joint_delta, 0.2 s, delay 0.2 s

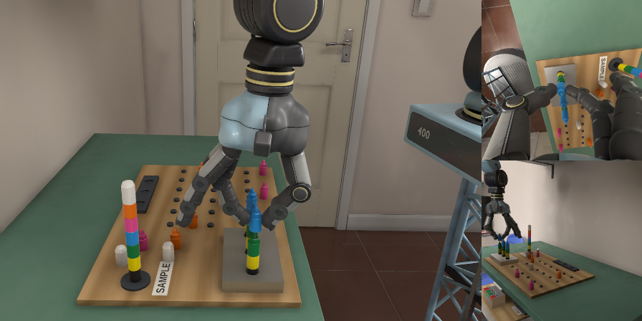R joints -17 20 -5 129 1 29 32, 544 108 133, 4 -1 -100, 94 -34 4, 13, tips 0 -20 175, 30 96 176, 0 16 177, -30 95 176. Torso joints 506. Camera 679 599 425, -20 -90 -39, -98 21 3

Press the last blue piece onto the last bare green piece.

R502516502502502480498487t500512495i500500500m500482492r500500500
